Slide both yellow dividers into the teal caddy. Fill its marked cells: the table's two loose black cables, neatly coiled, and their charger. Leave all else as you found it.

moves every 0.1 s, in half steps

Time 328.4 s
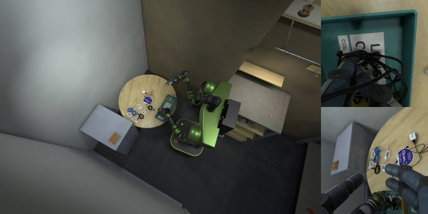C569 R523893469418555484530566569030t500476645i512523646m488523646e605924426 L509987413500600500422500562000t500476642i512468658m488475658e562924325

L498492499509500512500
L494486501520500522500
L494482501526500533500i500562479
L496484501529500534500i500563478
L496486501529500536500
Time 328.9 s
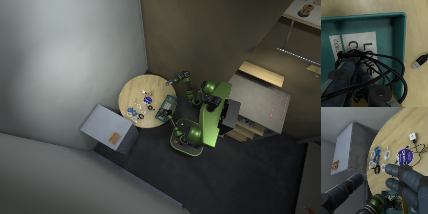C569 R523893469418555484530566569030t500476645i512523646m488523646e605924426 L507985413485598512423481561000t500476642i512468658m488475658e566925318

L496488501529500536500
L498490500529500536500
L498492499529500536500
L500494498529500536500
L500494498527502535500
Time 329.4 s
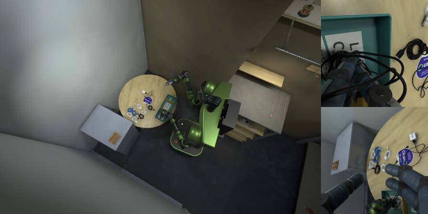C569 R523893469418555484530566569030t500476645i512523646m488523646e605924426 L506983414460587531432450553000t500476642i512468658m488475658e570925308

L502496501520502524500
hold
hold
L500498500500500502500
L500498498
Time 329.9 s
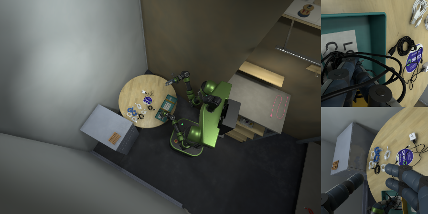C569 R523893469418555484530566569030t500476645i512523646m488523646e605924426 L506982414452579538438439549000t500476642i512468658m488475658e571925306

hold
L503498497503496505500
L505498495510490516500
L509498494516486525500
L509496494520484530500
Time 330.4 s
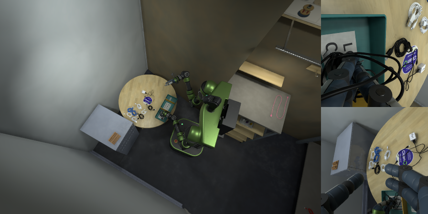C569 R523893469418555484530566569030t500476645i512523646m488523646e605924426 L506982414447576539440434545000t500476642i512468658m488475658e571925306

L510496498522484532500
L510498498522482532500
L510502498519484528500
L509504496515488521500
L507508496510494514500
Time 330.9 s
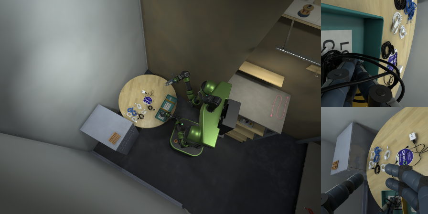C569 R523893469418555484530566569030t500476645i512523646m488523646e605924426 L507981413427554541453416527000t500476642i512468658m488475658e569925311

L505516495
L503516497
hold
hold
hold
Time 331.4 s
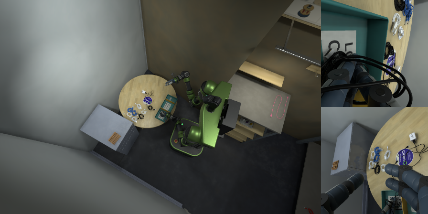C569 R523893469418555484530566569030t500476645i512523646m488523646e605924426 L508984413425551541455414525000t500476642i512468658m488475658e569925313

L501500498
Li500561479
Li500563478
hold
L505500497500500498500i500561479
